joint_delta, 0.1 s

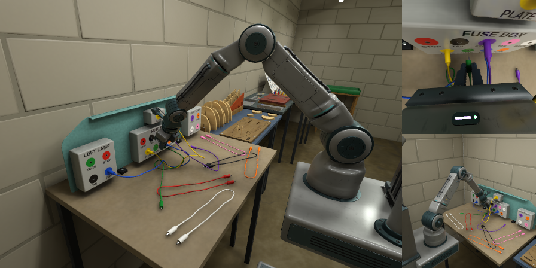R joints -11 43 -3 95 -49 22 52, 708 29 85, 48 -24 -84, -6 -97 25, 12. Torso joints 556. Base. Camera 173 723 492, 42 -83 -37, -88 -46 4

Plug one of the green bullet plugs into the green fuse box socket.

R493516485502491481513488 B500500500
